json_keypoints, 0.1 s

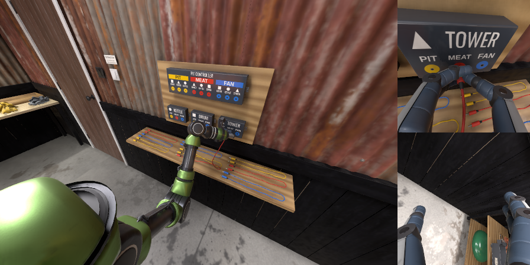R 381 -244 738, 85 -24 -47, 23 -63 74, 126, tips 0 -75 146, 12 74 147, -12 74 147. L 744 175 1082, 87 -22 -44, -23 -97 3, 0, tips 0 5 142, 12 5 141, -12 -13 146. Base. Head 27 34. Camera 107 41 1515, 73 38 -56, 46 -89 0
{"right": {"points": [279.2, -215.0, 794.5, 364.6, -198.2, 684.3, 397.7, -290.5, 792.6], "thumb": [0.0, -74.9, 145.6], "index": [11.5, 73.7, 146.7], "middle": [-11.5, 73.7, 146.7]}, "left": {"points": [639.4, 201.7, 1134.7, 741.3, 165.1, 1082.0, 746.0, 184.5, 1081.4], "thumb": [0.0, 5.4, 142.2], "index": [11.5, 4.6, 140.7], "middle": [-11.5, -12.8, 146.4]}, "base": [0.0, 0.0, 0.000], "head": [0.478, 0.600]}

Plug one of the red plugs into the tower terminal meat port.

{"right": {"points": [280.3, -215.0, 794.2, 365.4, -198.3, 683.7, 398.8, -290.5, 792.0], "thumb": [0.0, -74.8, 145.6], "index": [11.5, 73.6, 146.8], "middle": [-11.5, 73.6, 146.8]}, "left": {"points": [646.0, 202.1, 1133.9, 748.3, 165.4, 1082.0, 753.0, 184.8, 1081.4], "thumb": [0.0, -23.0, 122.5], "index": [11.5, 17.6, 131.9], "middle": [-11.5, 17.6, 130.9]}}
